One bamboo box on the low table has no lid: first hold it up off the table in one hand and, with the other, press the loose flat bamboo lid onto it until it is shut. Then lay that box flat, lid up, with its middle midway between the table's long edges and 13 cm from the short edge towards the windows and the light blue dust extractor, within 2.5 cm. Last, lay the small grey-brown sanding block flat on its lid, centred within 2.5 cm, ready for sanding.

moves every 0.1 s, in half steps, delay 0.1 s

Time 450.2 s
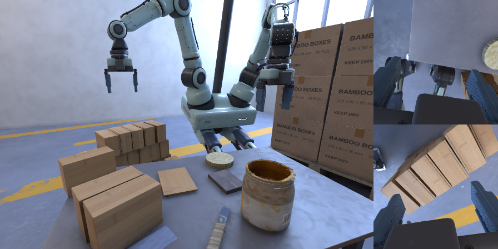C516 R432516441500600500404500471094e491425475 L573529403500600500404500471094e594440468

hold
R504506481498508500500
R508516453496520501500
R512526424494534501500
R516532407494542501500
R515534399492544503500
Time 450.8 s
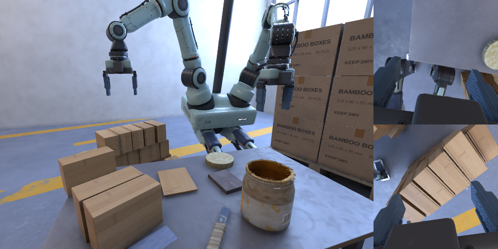C516 R434519433500600498401499484094e489426473 L573529403500600500404500471094e594440468

R517534397492546503500
R517534397492546503500
R517534397492546501500
R517534397490546501500
R517534397490546501500
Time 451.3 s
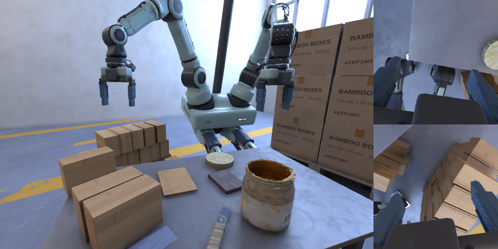C516 R437526411496600494402498517094e483431465 L573529403500600500404500471094e594440468

R517534397490548503500
R515534397492548503500
R515536397492546503500
R515536399492546501500
R516536401490544501500
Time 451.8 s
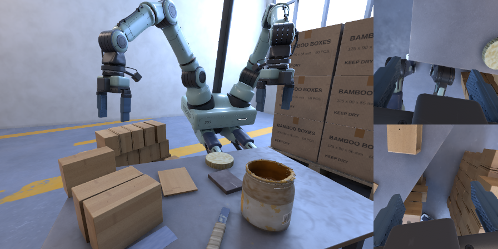C516 R440534389492599490413498550094e477439455 L573529403500600500404500471094e594440468

R514532407492542501500
R511526430494532503500
R507514461496520502500
hold
hold
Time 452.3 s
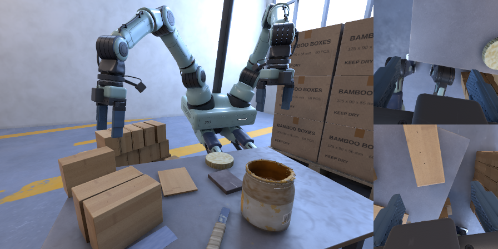C516 R443539374488599488428499570094e475449443 L573529403500600500404500471094e594440468

hold
R498504498
R490520485
R482542472
R477566465
R477582465500502500500
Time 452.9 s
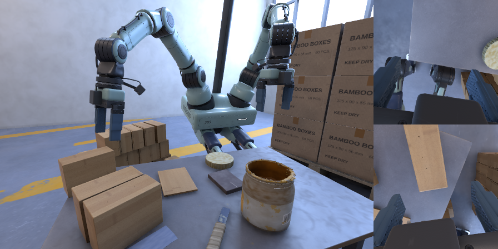C516 R442542371487598488429500570094e474452441 L573529403500600500404500471094e594440468

R483578474
R490564483
R495538493
hold
R500506500
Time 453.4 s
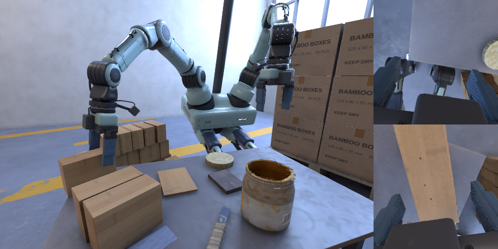C516 R438557366487598488429500571094e471463434 L573529403500600500404500471094e594440468

hold
hold
R500500500500500500460
R500500500500500500460
R500500500500500500460
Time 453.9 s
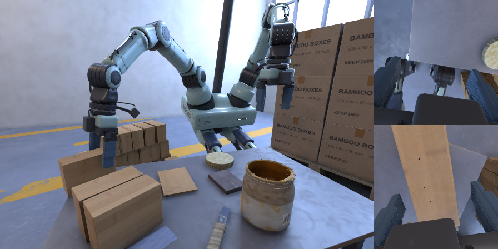C516 R438557366487598488429500571083e471464434 L573529403500600500404500471094e594440468

R500500500500500500460
R500500500500500500490
R500500500500500500490
R500494500500500500490 L498500498500500502500
R500470500 L483500490496500515500
R502438498 L467498478492500529500
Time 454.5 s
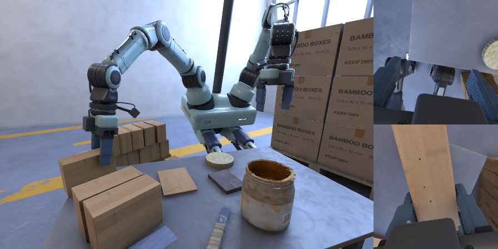C516 R438557366487598488429500571053e471463434 L573529403500600500404500471094e594440468

R508404499500496500500e504456528 L456498471489500540500
R516386500500490500500e508448533 L453496468488502544500
R531384504500480500500 L451496466488502544500
R547392506500470500500 L451494466486500544500
R565412506500462500500 L451492466488500544500
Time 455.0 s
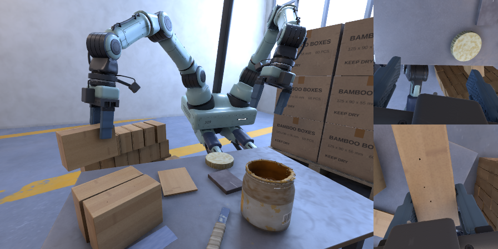C516 R442536366488598487424500565053e473455439 L563528396471595492409470473094e600442467

R571430507500460500500 L452492468488500546500
R573450507500458500500 L452492468488500546500
R575462506500456500500 L453492468486500544500
R575474506500456500500 L453492468486500544500
R575480506500456500500 L453490468488500544500
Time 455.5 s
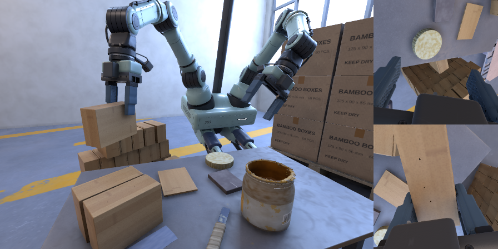C516 R457523368493598484408500539053e478444446 L553527389441579484424439477094e608447463

R575482506500456498500 L455490467488500546500
R576482508500456498500 L455488467488502544500
R576482508500456500500 L457488467486500544500
R580482510500456500500 L455486467488500544500
R590482511500456500500 L457488467488500546500
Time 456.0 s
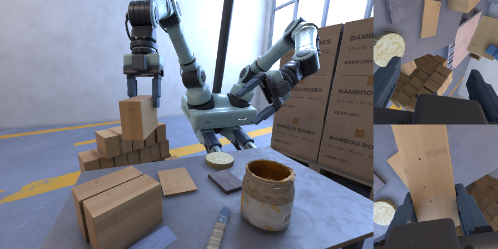C516 R473519369499598482400500507053e482439450 L543524382419554478448416485094e616457457

R599484516500458500500 L457486467488500546500
R611484518500462500500 L458488469488500544500
R616488523500468500500 L454486470486500544500
R612490524500478500500 L447486466486500544500
R596494522500486500500 L439486464488500544500
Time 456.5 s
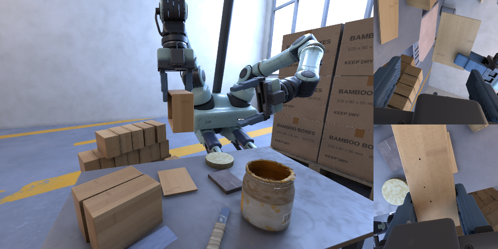C516 R496516373503598483402500478053e486436454 L533522376406523475478403494094e621474450

R565496516 L427490463490500536500
R531498508 L421492468493500527500
L441496479496500515500
hold
L492500497
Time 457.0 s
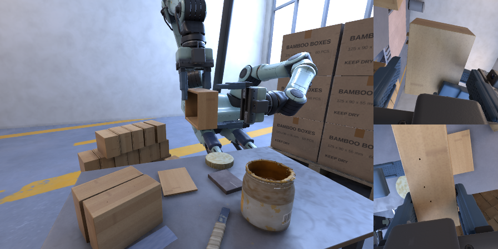C516 R506516376504598483403500474053e488434455 L519520369403500474500400500094e614492443

hold
hold
L488500498
L477498495
L465498492
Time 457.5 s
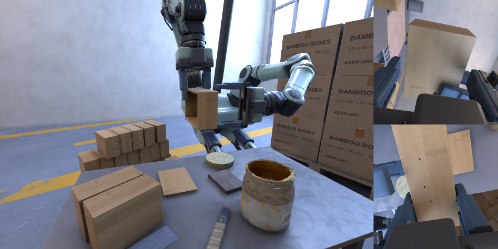C516 R506516376504598483403500474053e488434455 L518520368403500474500400500094e613493443

L463500491
L463500491
L465500492
L477500493
hold
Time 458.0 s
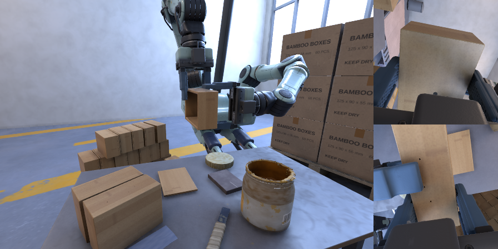C516 R506516376504598483403500474053e488434455 L510519367403500474500400500094e606494441

hold
hold
L500500500500500500460
L500500500500500500460
L500500500500500500490
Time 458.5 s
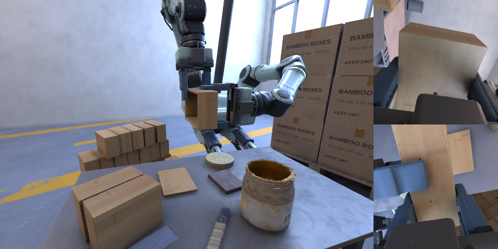C516 R506516376504598483403500474053e488434455 L509520366403500474500400500089e604495441

L500500500500500500490
L500500500500500500490
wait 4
R500500500500500500540
hold
hold
hold
R500484502
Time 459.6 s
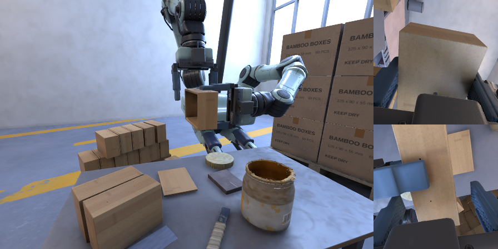C516 R506516376504598483403500474093e488434455 L509520366403500474500400500090e604495441

R499454504 L500498500
R486428504
R464418499
R432434489 L517498504500500502500
R404462478 L548498512499500504500
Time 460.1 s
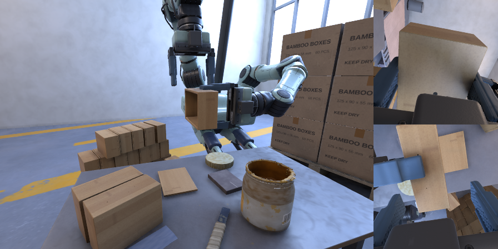C516 R503504376504598483403499474093e488432458 L509520366403500474500400500090e604495441

R391500472502500500500 L580492514498500512500
R395536469504500499500 L601482513493500525500
R422572474506498501500 L601472505490500536500
R460602483508498503500 L593468500488500544500
R495620491508498503500 L580468496488500546500
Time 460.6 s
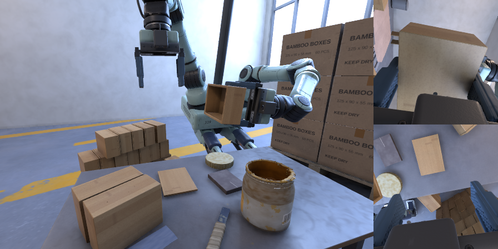C516 R483509370504599486404501474093e485436453 L527516368405485474515401504090e617497444

R514628496511498505500 L574470493488500546500
R522628497511496505500e488546451 L571468491488500546500
R524628499510496503500 L569468491488500546500
R522628499508498503500 L556476495491500537500
R522628499508498503500 L534486498495500523500
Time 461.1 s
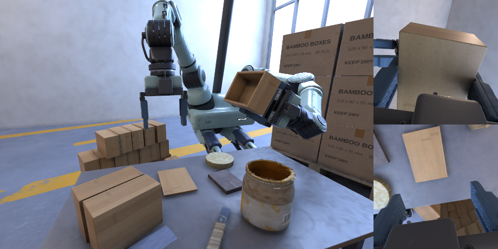C516 R485536369502600494404500471093e482446443 L543510367415452477547412512090e620511445

R522622499508498503500
R522612499508496503500
R514584498506498503500
R510548499504498501500
hold
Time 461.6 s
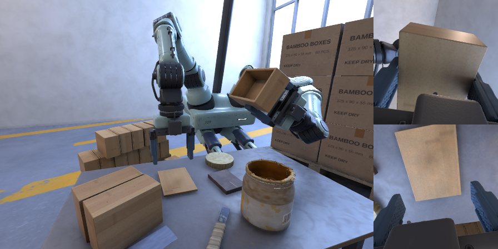C516 R490559369500600500405500470093e483458432 L546508367419446478553416514090e619515445

hold
hold
R504516483
R510534468500502500500
R512546464
R509548473
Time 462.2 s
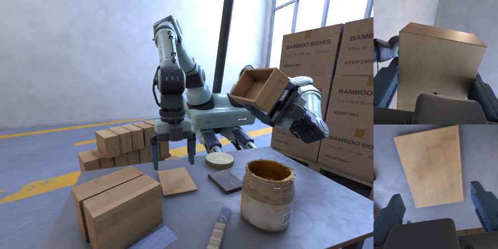C516 R490563367500600500405500470093e483463428 L546508367419446478553416514090e619514445

R504540485
R503532494
R502520498
hold
hold
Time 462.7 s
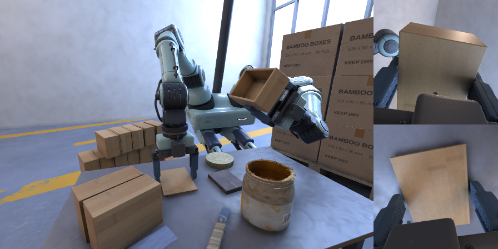C516 R492571363500600500405500470093e485470424 L546508367419446478553416514090e619514445

hold
R500500500500500500460
R500500500500500500460
R500500500500500500460
R500500500500500500490
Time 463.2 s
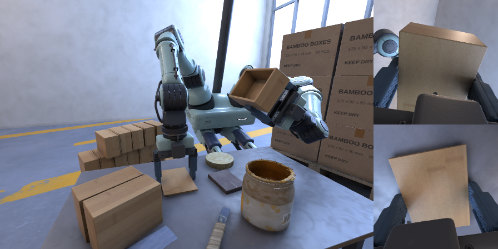C516 R492571363500600500404500470087e485470424 L546508367419446478553416514090e619514445

R500494500500500500490
R500470500500500500490
R502438502499500496500
R513408504504502485500
R521392509507502475500
R530400512512502464500
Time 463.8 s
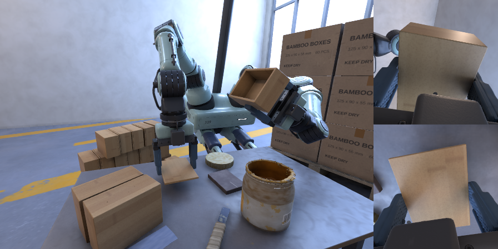C516 R493561363504600501404504471087e484466427 L546508367419446478553416514090e619514445

R536414514513500458500
R538432515514500454500
R538442515514502454500
R536448515514502454500
R536450515514502454500
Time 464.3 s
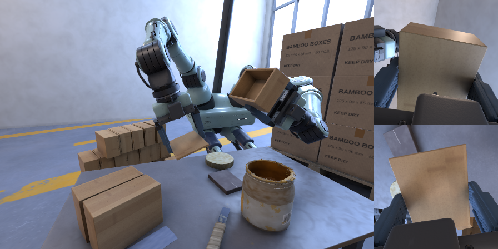C516 R500544367535593510411536474087e479462431 L546508367419446478553416514090e619514445

R536450515514502454500
R538450515514502454500
R540444517512502454500
R545438518512502454500
R554426525512502454500
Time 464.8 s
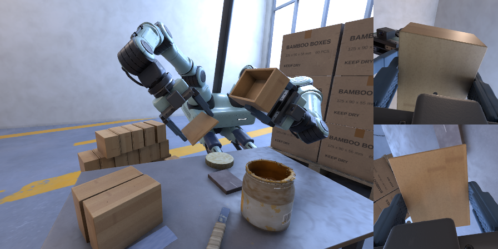C516 R508534370562577517426564480087e474466431 L546508367419446478553416514090e619514445

R562416528512502456500e482492514
R565414532510500468500
R560422531507500479500
R541446523
hold
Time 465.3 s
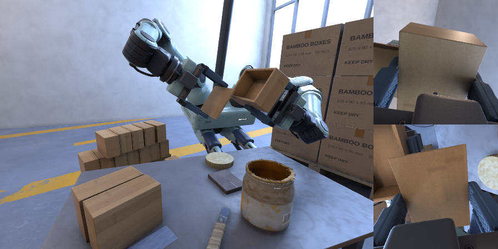C516 R520517376580556522446583486087e471463434 L546508367419446478553416514090e619515445

hold
hold
R518484486
R534466469
R552448453
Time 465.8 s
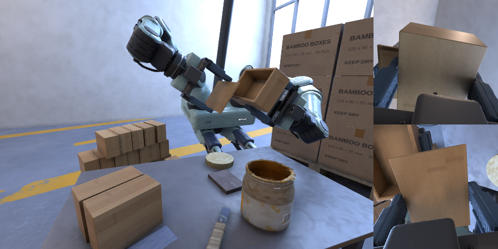C516 R523513377581554522448584487087e472461435 L546508367419446478553416514090e619515445

R560442448
R557454458
R551472471498500500500
R539492487
R528504496
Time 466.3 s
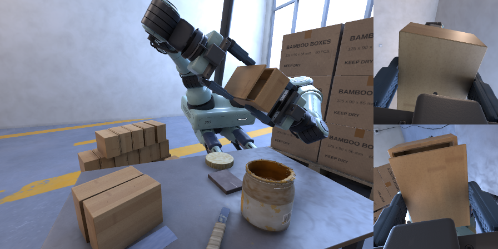C516 R535503368581554523448584487087e480465429 L546508367419446478553416514090e619514445

R521510503500500500500
R519510506
R521512505
R523516507
R527520509
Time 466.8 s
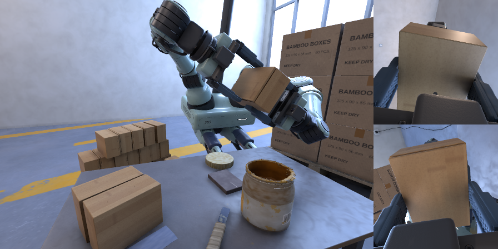C516 R540505367581554522447584486087e481465428 L546509367419446478552416514090e619515445

R532522510
R528518511
R521512507
R504502503
R492492501
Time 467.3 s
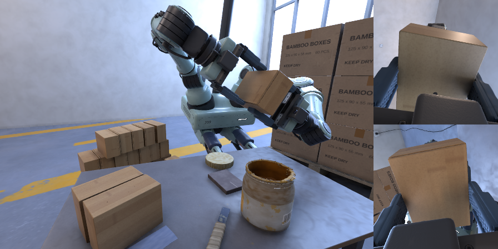C516 R542507368581555521447584486087e482464429 L548510367419446478552416514090e620515446

R490492501
hold
R500500502
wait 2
R498498502500500500500
R494494501
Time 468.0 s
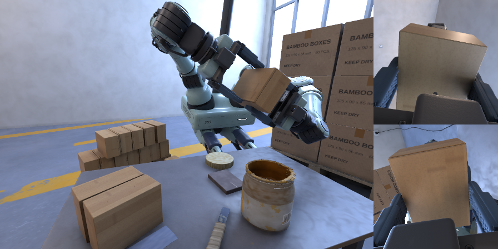C516 R541505368581555521447584486087e481464428 L546509367419446477552416514090e619515446

hold
R496496501500500500500
hold
hold
hold
hold
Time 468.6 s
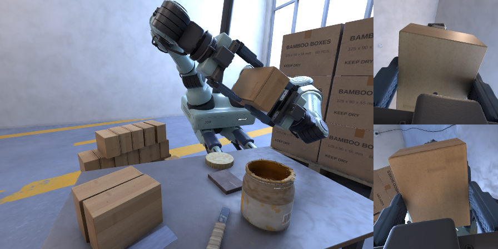C516 R540505368581555521447584486087e481464429 L546508367419446478553416514090e619514445

R498498500500500500510
hold
R500500500
R506506501
R512510502500502500500
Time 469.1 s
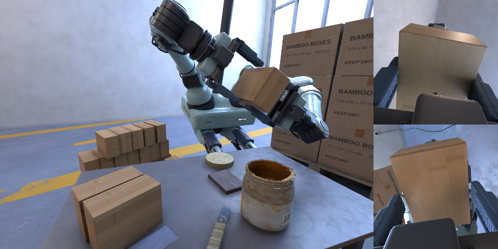C516 R540504368581555521447584486094e481463429 L546509367419446478552416514090e619515445

R517512504
R517510504
R512508502
hold
hold
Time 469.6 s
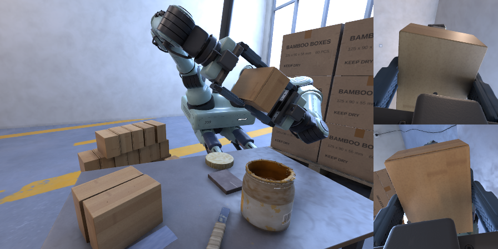C516 R543507368581555520447584487094e481463429 L546508367419446478552416514090e619515445

hold
R500500500500500500460
R500500500500500500460
R500500500500500500490
R500500500500500500490
R500500500500500500490
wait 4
L500500500498500500510
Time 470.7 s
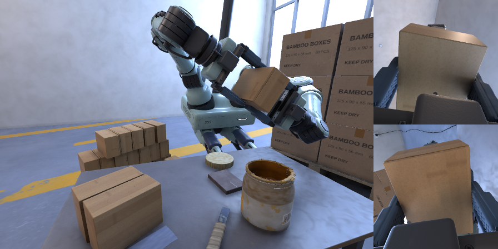C516 R543507368581555520447584487089e481463429 L546508367419446478552416514090e619514445

hold
hold
hold
R489492495498500502500 L513506506
R468482488497500506500 L539516517502500498500
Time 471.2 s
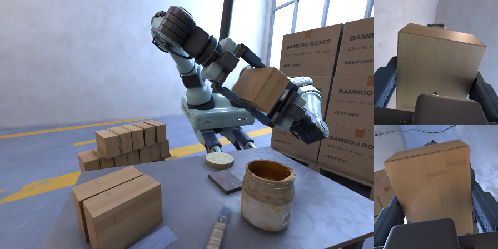C516 R543507368581555520447583487089e481463429 L546508367419446478553416514094e618515445

R458484483496500515500 L565520536503500496500e570480527
R463502483494500529500 L584514558503500490500
R482520484491498539500 L594506575504500485500
R500534488487498544500 L597500582504500483500
R519548493488496546500 L596500586504500483500
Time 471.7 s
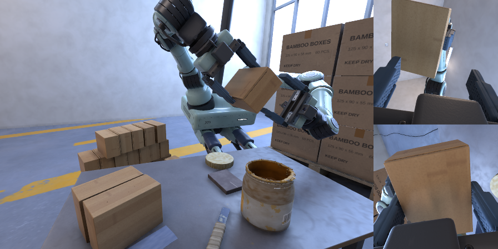C516 R537507365570569518433572483089e484462429 L561511377416451477547413512094e633509452

R542564501488498546500 L596500586504502483500
R563576506488498546500 L596498586504502485500
R574582509488498544500 L596498586504502485500
R576584510488498544500 L596498586504500483500
R576582510488496544500 L596498586504500483500
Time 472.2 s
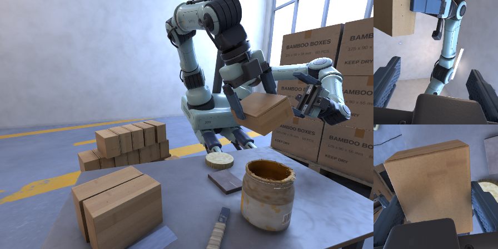C516 R547522365542590512413544476089e495459428 L581511395411462475537408509094e653495468

R576582510486496546500 L593498581504502483500
R576586510488498546500 L584498574504502487500
R572594509487498542500 L564498556503502490500
R561606506488498536500 L537500534
R545612506491498527500
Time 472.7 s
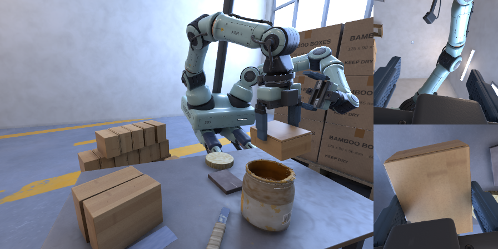C516 R562539367513599505405513472089e513463425 L598510410408472474528404506094e661481484

R529612502496498517500
R514594502497500508500
R504568501
R500542502
hold
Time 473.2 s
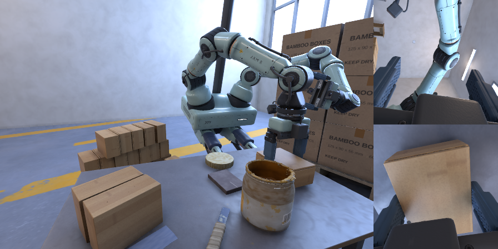C516 R569562368499600500404499471089e525473421 L600510412407473475527404506094e661480485

R500506500500500500510
hold
hold
hold
R500500500
hold
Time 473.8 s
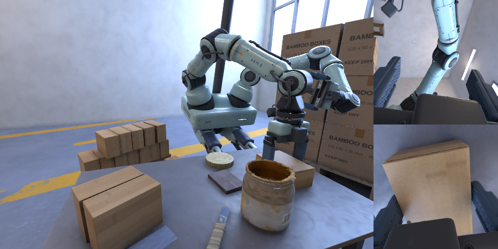C516 R568564368499600500404499471094e525474421 L600510412407473475527404506094e661481485

hold
R500466500e490488501
R492436499
R457430495500494500500
R419450494500490500500
R384478491500486500500
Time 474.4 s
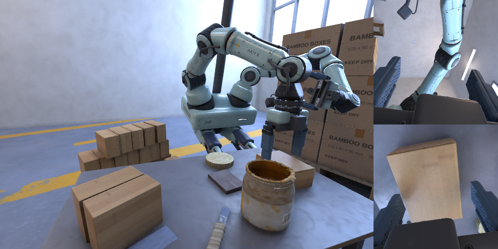C516 R565555368499600500405499469094e522470422 L600510412407473475527404506094e661480485

R370492491500486498500
R364502489500484498500
R366504489500484500500
R376508490500486500500
R392508492500488500500
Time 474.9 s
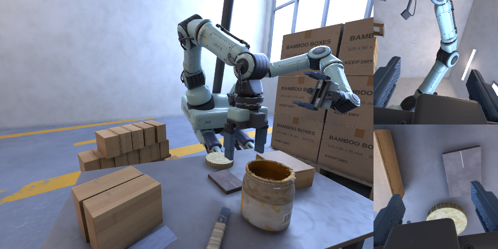C516 R537553366500600500409500459094e505463424 L600510412407473475527404506094e661480485

R429506495500492500500
hold
hold
R498500500
hold
R500504498500500500486
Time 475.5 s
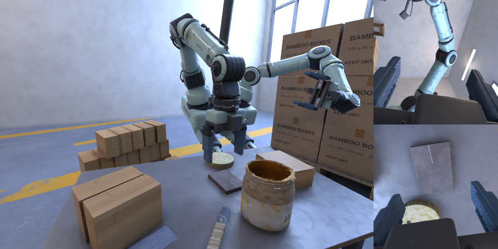C516 R525554365500600500411500455094e498461426 L600510412407473475527404506094e661480485

R505526489500504500500
R510552483500506500500
R512576482500506500500
R510582485500504500500
R505570491
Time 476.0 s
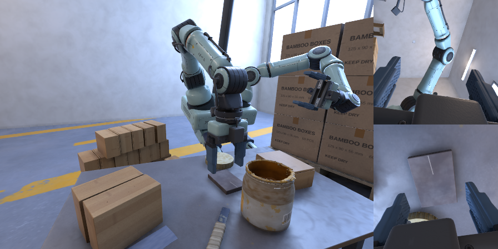C516 R526561363500600500410500457080e500467423 L600510412407473475527404506094e661480485

R501552496
R500528500
hold
hold
hold
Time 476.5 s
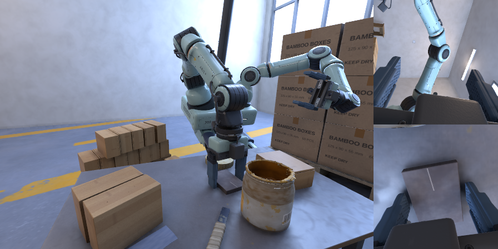C516 R527572362500600500409500458080e501473420 L600510412407473475527404506094e661480485

R500500500
R500500500500500500460
R500500500500500500460
R500500500500500500460
R500500500500500500490
R500496500500500500490
R500468500500502500490
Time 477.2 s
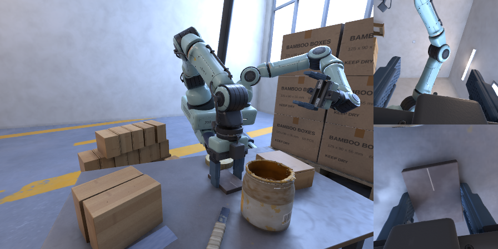C516 R527572362500600500409500458065e501473420 L600510412407473475527404506094e661480485

R500434500500504500500
R506400499500504500500
R516388502500506500500
R551406508500508500500
R587436515500508500500e533478508
